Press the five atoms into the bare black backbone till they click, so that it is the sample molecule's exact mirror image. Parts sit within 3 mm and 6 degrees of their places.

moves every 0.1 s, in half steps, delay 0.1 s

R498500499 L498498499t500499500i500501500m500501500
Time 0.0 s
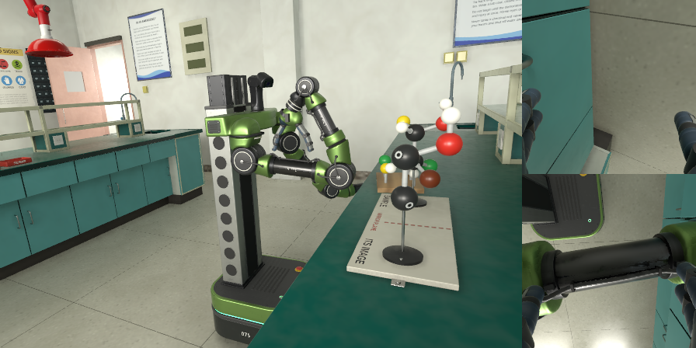C514 R528552569500600500591500458126t500425646i512574647m488574647e570577551 L680696744545588517417533545126t500575645i512426647m488426647e587636703

R496502499501500502500 L496494499499500498500t500491500i500509500m500509500
R494508500504500509500 L490490499493498494500t500488500i500512500m500512500
R489518503507500519500 L484484500487496488500t500489500i500511500m500511500
R484528506513500528500 L476480497480492484500t500489500i500511500m500511500
R481536507515498535500 L472476496472488480500t500489500i500511500m500511500
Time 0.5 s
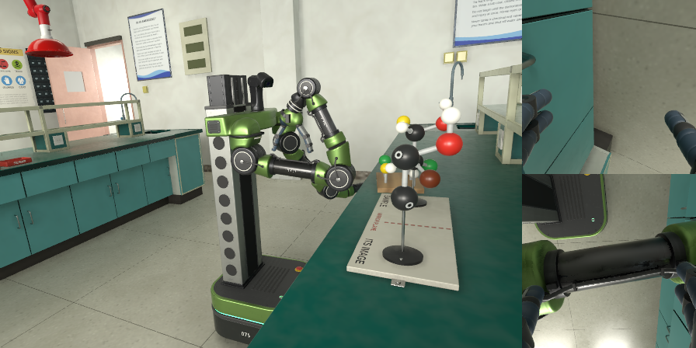C514 R527553569496600502591505458126t500425646i512574647m488574647e569580551 L679695744547587515418537543109t500564646i512438647m488438647e585638703

R479542509519498543500 L468472495465484476500t500489500i500511500m500511500
R477546508521498545500 L466470495461482475500t500489500i500511500m500511500
R477546508520500547500 L464470494459482474500t500489500i500511500m500511500
R477546508520500547500 L464468494459482476500t500495500i500504500m500504500
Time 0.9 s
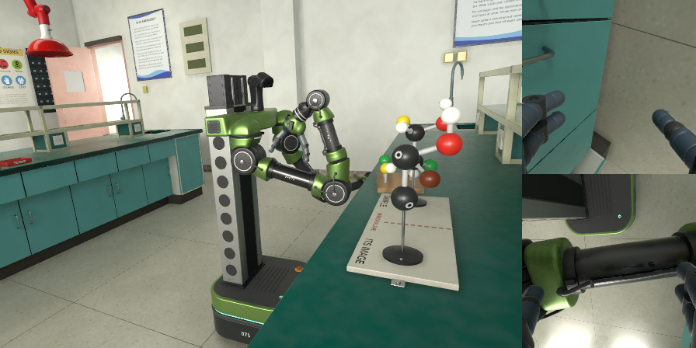C514 R523561571471595512587531461126t500425646i512574647m488574647e564601554 L674690743558582503421555526080t500549646i512452647m488452647e575644705

R477548508520500549500 L464466494459482476500t500493500i500505500m500505500
R477548508520500549500 L464466494458482478500t500497500
R477548508522500550500 L465464492458482478500t500499500i500501500m500501500
R478546506522500548500 L465462490458482478500t500489498i500509499m500509499
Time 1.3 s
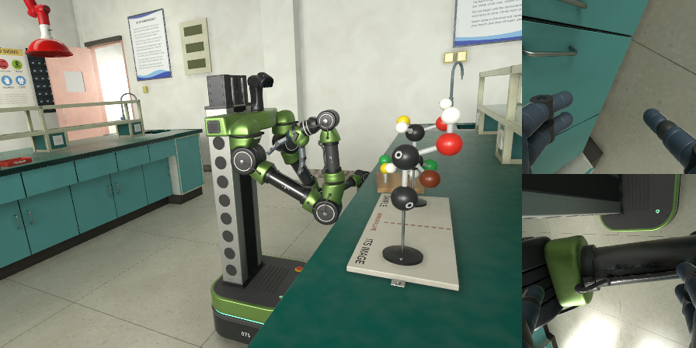C514 R520567573450584521576554465126t500425646i512574647m488574647e556616557 L669686742567574494426567507068t500543646i512457647m488457647e569646706

R478546506522498548500 L465460490458482478500t500498500i500503500m500503500
R478546506520498547500 L467458491458482478500t500492499i500506499m500506499
R477546508520498547500 L467458491458484480500t500504500i500498500m500498500
R479546509520500547500 L467456491460484481500
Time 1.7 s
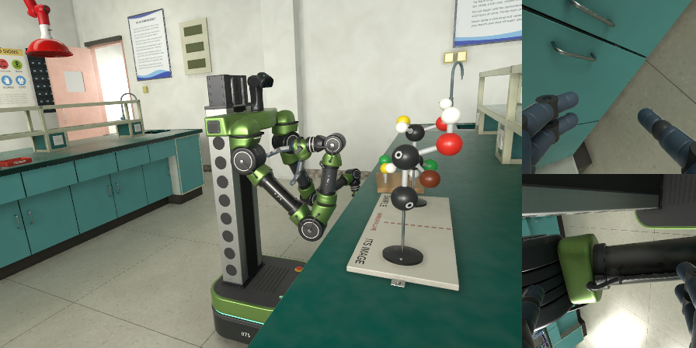C514 R516574574429564529559577473126t500425646i512574647m488574647e542634562 L664680740576563485435574484058t500537645i512462646m488462646e562649707

R479546507520500547500 L468454489460484481500
R480546505520500547500 L468450489460484481500
R480546505520500547500 L468446487458484480500
R480548505522500548500 L466440487458486480500
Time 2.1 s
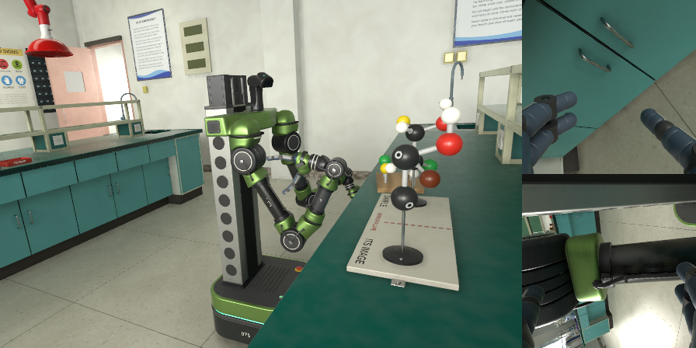C514 R512582576414536535533593484126t500425646i512574647m488574647e518650572 L659671738585549480447574458063t500540645i512461646m488461646e554652706

R480548505522500548500 L462436486456486480500
R480550505520500547500 L461430483456486478500
R480552505520500547500 L457424482456488478500
R482554505520500547500 L456420480456488478500
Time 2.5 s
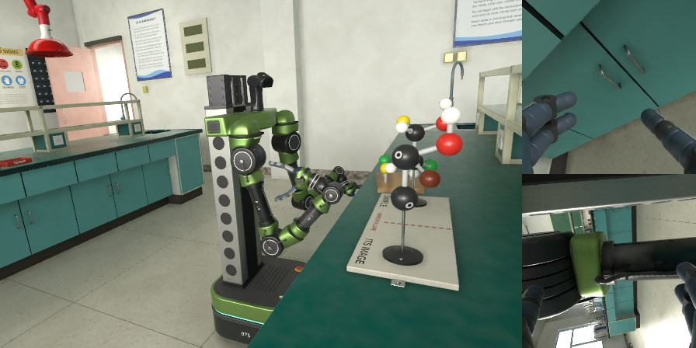C514 R509588576408511538509599495126t500425646i512574647m488574647e502656578 L654662736591536477458568440063t500541645i512461646m488461646e549654704

R482554505520500547500 L454414479454490477500
R482556505520500547500 L449410476454492477500
R482558505520500547500 L445402474454494477500
R481562503520500547500 L441396471454494477500
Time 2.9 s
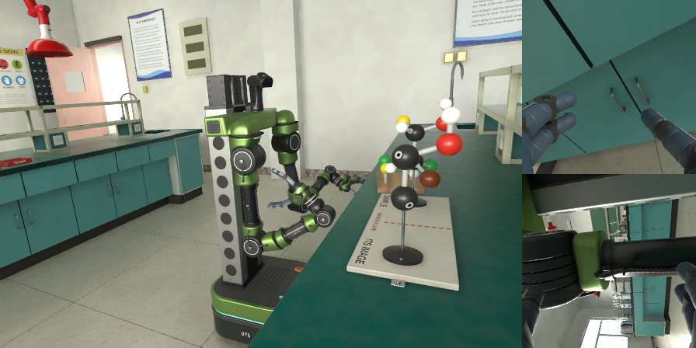C514 R507596577409482537482598506126t500425646i512574647m488574647e481658587 L647649733595519477470555422063t500541645i512461646m488461646e543656700

R481564503520500547500 L438390468454496477500
R481568503520500547500 L438392468458498478500
R480572505520500547500 L442400470462500481500
R478572504519500545500 L451418474469500485500
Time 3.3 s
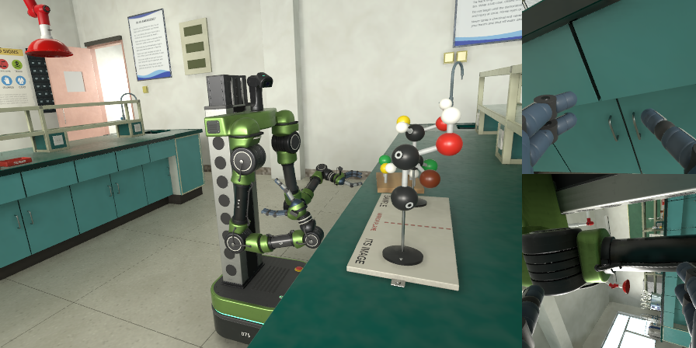C514 R504605578418454534457589517126t500425646i512574647m488574647e463655594 L638631728597501477479537410063t500541645i512461646m488461646e537657695

R478570504518500540500 L462438479476498489500
R480562505514500531500 L475458487485498494500
R484552504512500524500 L488478492
R489536503506500514500 L495490496496500499500
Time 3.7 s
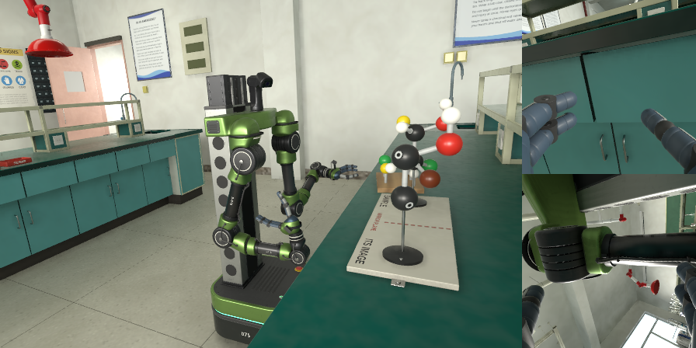C514 R501617579433431527436572525126t500425646i512574647m488574647e449650599 L631619725597492479482524405063t500541645i512461646m488461646e533657691

hold
R496508499501500502500
hold
hold
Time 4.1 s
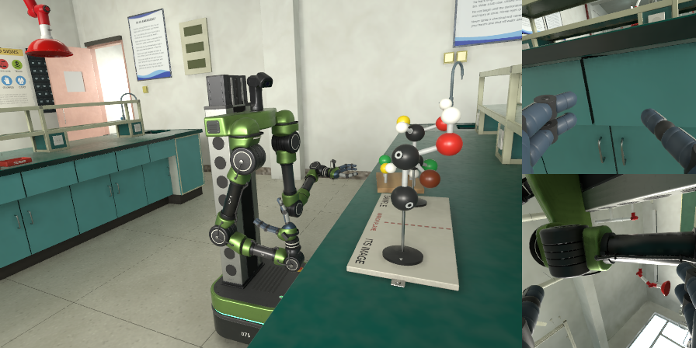C514 R500621579436427526432569527126t500425646i512574647m488574647e447649600 L630619724597491479482523404063t500541645i512461646m488461646e533657691

hold
hold
B500496500
B501490500
L499498498 B501482500
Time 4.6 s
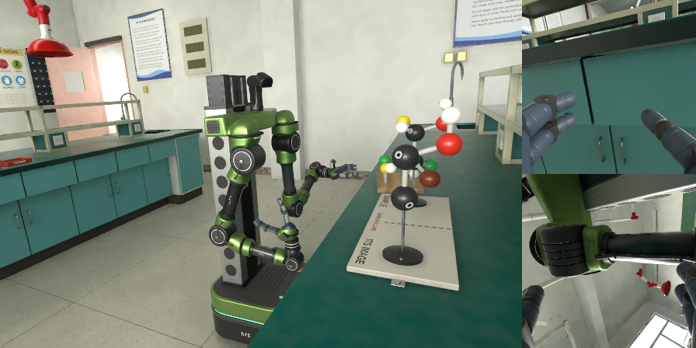C514 R500621578436427526432568527126t500425646i512574647m488574647e447649600 L630619724597491479482523404063t500541645i512461646m488461646e533657691

B502475500
B502468500
B502462500
B503456500
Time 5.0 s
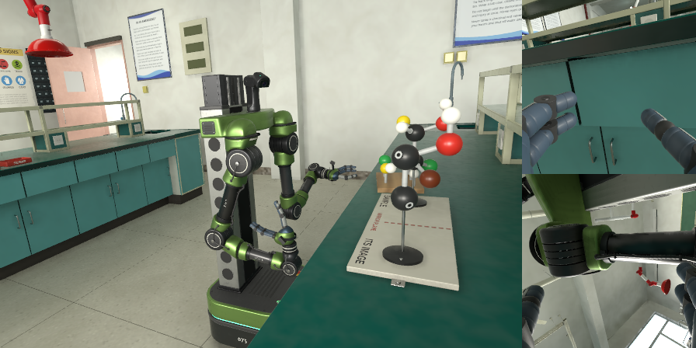C514 R495621566436427525432568527126t500425646i512574647m488574647e442649587 L625619711597491479481523404063t500541645i512461646m488461646e528657678

R498500499 B503450500
B504444500
B504439500
B504435500
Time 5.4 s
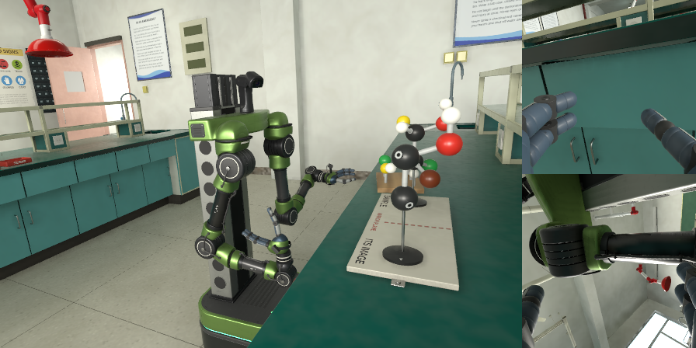C514 R487621545436427525432569527126t500425646i512574647m488574647e434649566 L617619691597491479482523404063t500541645i512461646m488461646e520657657

B504432500
B504429500
B505426501
B505424501
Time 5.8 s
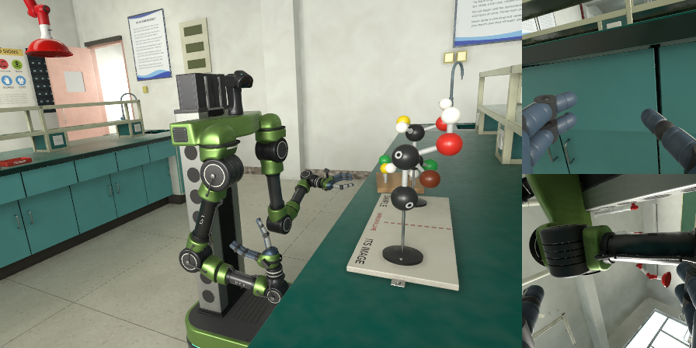C514 R477621518436427525432569527126t500425646i512574647m488574647e424649539 L607619664597491479482523404063t500541645i512461646m488461646e510657630

B505423500
B505423500
B505424500
B505425500
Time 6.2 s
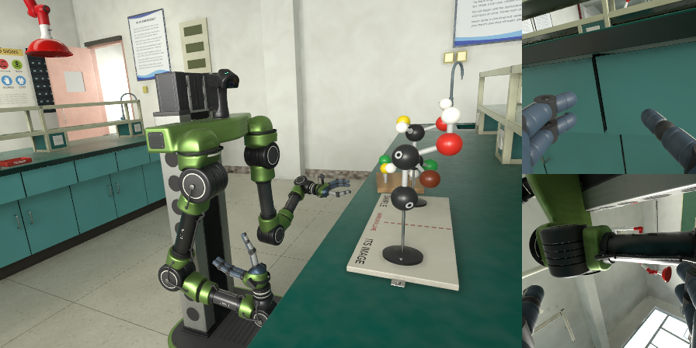C514 R467621492436427525432569527126t500425646i512574647m488574647e415649517 L597619638597491479482523404063t500541645i512461646m488461646e501657608

B504426500
B504428500
B504431500
B504435500
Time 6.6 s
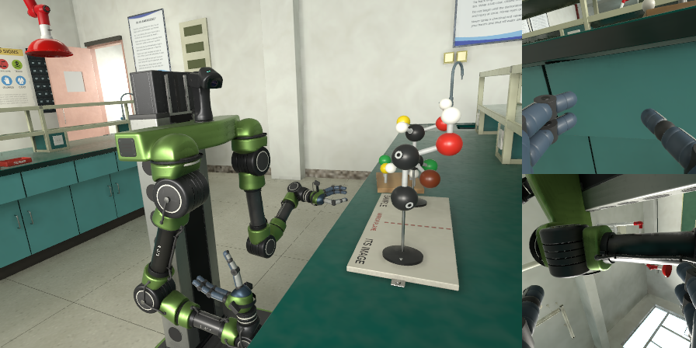C514 R455621461436427525432569527126t500425646i512574647m488574647e402649482 L585619606597491479482523404063t500541645i512461646m488461646e488657573

B504439500
B504443500
B504449500
B503455500
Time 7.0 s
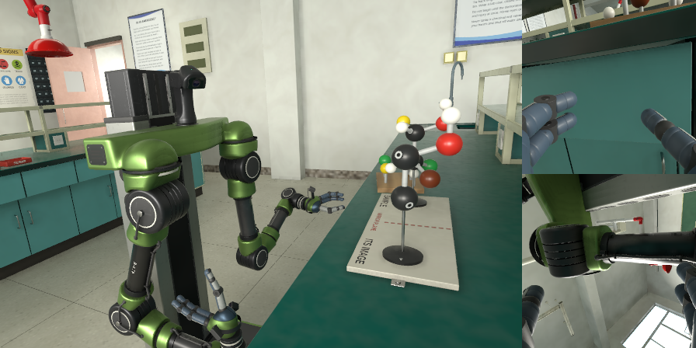C514 R447621438436427525432568527126t500425646i512574647m488574647e394649460 L576619584597491479482523404063t500541645i512461646m488461646e479657551

B502461500
B502467500
B501474500
B501481500
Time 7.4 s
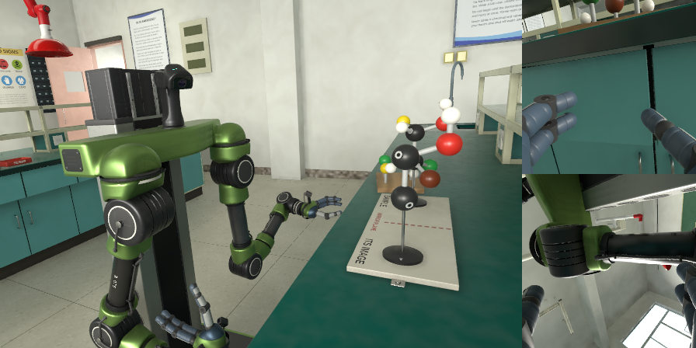C514 R441621425436427525432568527126t500425646i512574647m488574647e388649447 L571619571597491479482523405063t500541645i512461646m488461646e474657538

B501489500
hold
hold
hold
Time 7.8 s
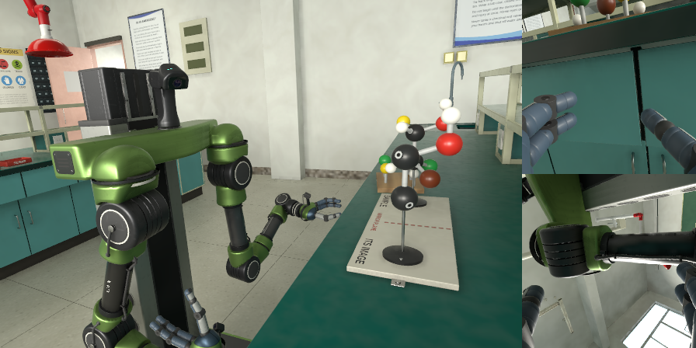C514 R441621423436427525432568527126t500425646i512574647m488574647e387649444 L570619568597491479482523404063t500541645i512461646m488461646e473657535

hold
hold
hold
R500496500 L500494500
R500488500e500488500 L500486500e500488500
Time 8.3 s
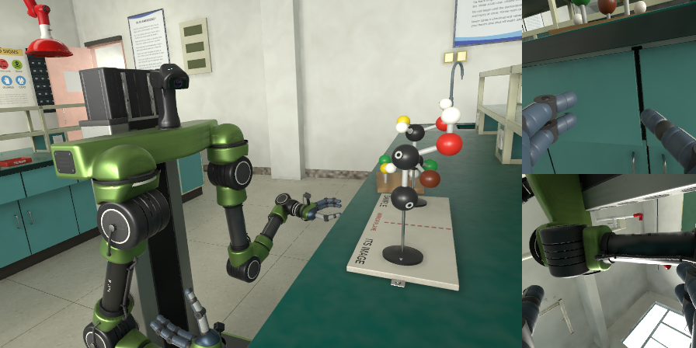C514 R441621423436427525432568527126t500425646i512574647m488574647e388649444 L571619569597491479482523404063t500541645i512461646m488461646e473657535

R498476499e500476500 L498476499e500476500
R498466499e500464500 L498466499e499464498
R498456499e500454500 L498456499e499454498
R500448500e500448500 L500446500e500448500
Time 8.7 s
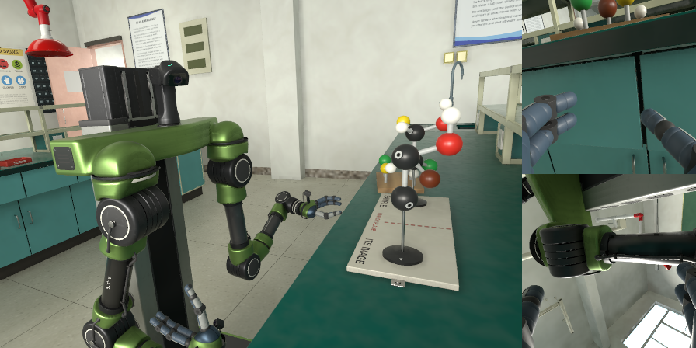C514 R441618423436427525432569527126t500425646i512574647m488574647e387646444 L571616569597491479482523404063t500541645i512461646m488461646e473655535

R500438500e498444499 L500436500e501444502
R498432499e498442501 L498430499e503444505
R498434499e498444501 L498434499e503444503
R498440499e499444502 L498440499e502444501
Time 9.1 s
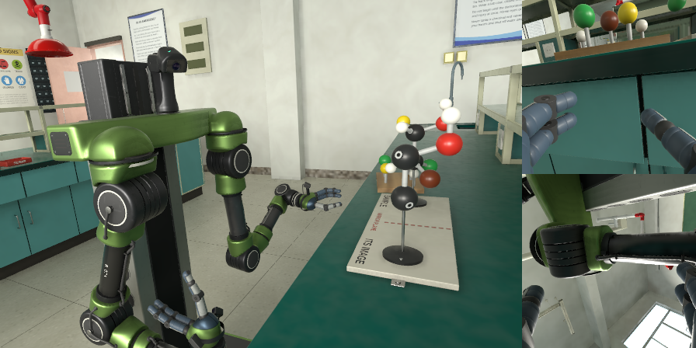C514 R441607423436427525432569527126t500425646i512574647m488574647e387635444 L571605569597491479482523404063t500541645i512461646m488461646e474644536

R498444499e500444500 L500444500e500444500
R500444500e500444500 L500444500e500444500
R500444500e500444500 L500442500e500444500
R500446500e500444500 L498444499e500444500
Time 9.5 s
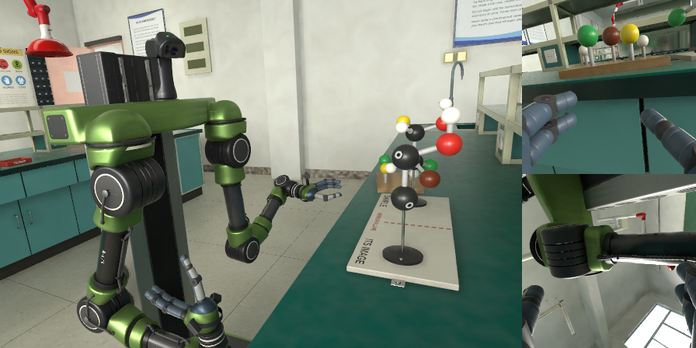C514 R441599423436427525432569527126t500425646i512574647m488574647e387629444 L571597569597491479482523404063t500541645i512461646m488461646e474637536

R498444499e500444500 L498442499e500444500
R498446499e500444500 L498444499e498444499
R498442499e500444500 L498442499e500444500
R498444499e500444500 L498442499e500444500
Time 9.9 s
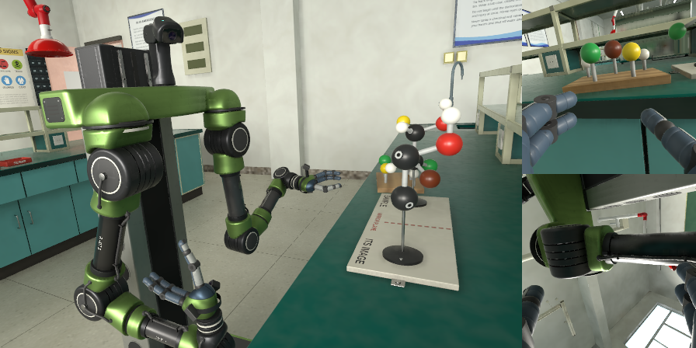C514 R441589423436427525432569527126t500425646i512574647m488574647e387618444 L571587569597491479482523404063t500541645i512461646m488461646e474626536

R498444499e500444500 L501444498e500444500
R498444499e500444500 L500442500e500444500
R500444500e500444500 L500444500e500444500
R500446500e502444501 L498444499e498444499
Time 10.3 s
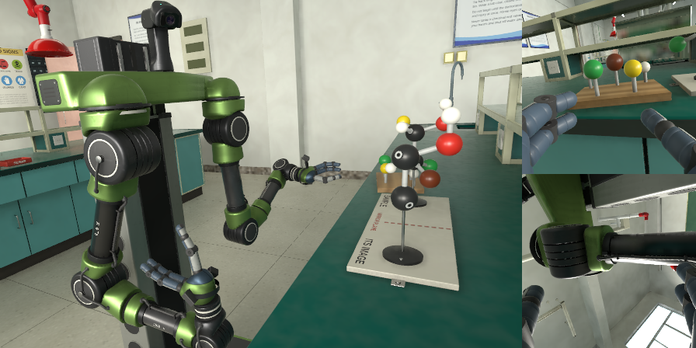C514 R441580423436427525432569527126t500425646i512574647m488574647e387608444 L571578569597491479482523404063t500541645i512461646m488461646e474617536

R500444500e500444500 L498444499e498444499
R499442498e500444500 L498442499e500444500
R499444498e500444500 L498444499e500444500
R498444499e500444500 L498444499e500444500
